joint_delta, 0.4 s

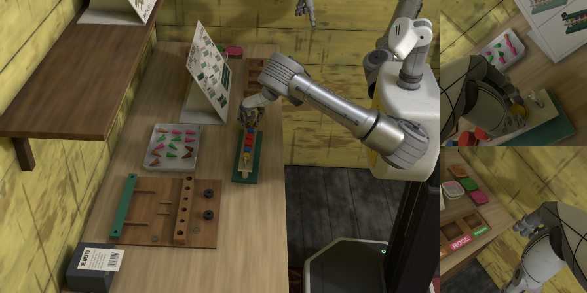R joints 72 134 -57 111 -93 86 -115, 347 -610 332, 0 0 -100, 42 -91 0, 104, tips 9 -10 133, 25 112 135, 7 113 135, -11 113 131. L joints 117 12 -106 109 68 -68 132, 527 -188 90, -1 -2 -100, -100 -5 1, 14, tips 16 -35 134, 26 -64 135, 6 -65 135, -12 -46 60. Torso joints 639. Base. Camera 447 1370 1189, 10 -78 -61, -99 -12 0

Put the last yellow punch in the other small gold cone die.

R500500499501500499501500 L504500497500502504501502t500501500i500499500m500499500r500500500 B500500500
